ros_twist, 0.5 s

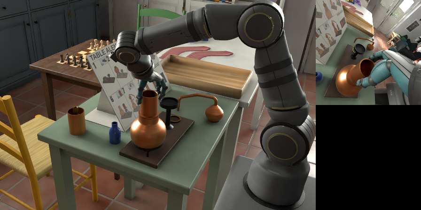R 458 -84 203, 14 -2 -99, -43 -90 -4, 59, tips 11 5 105, 20 76 106, 5 77 105. Base. Camera 86 676 645, 36 -80 -48, -90 -43 4

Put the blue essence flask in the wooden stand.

twist: {linear: {x: 0.121, y: -0.031, z: 0.014}, angular: {x: 0.05, y: 0.18, z: 0.43}}
gripper: {position: 0.080}
thumb: {thumb_x: 0.002, thumb_y: -0.010, thumb_z: 0.000}
index: {index_x: 0.000, index_y: 0.010, index_z: 0.000}
middle: {middle_x: 0.000, middle_y: 0.008, middle_z: 0.000}
cmd_vel: {linear: {x: 0.000, y: 0.000}, angular: {z: 0.000}}
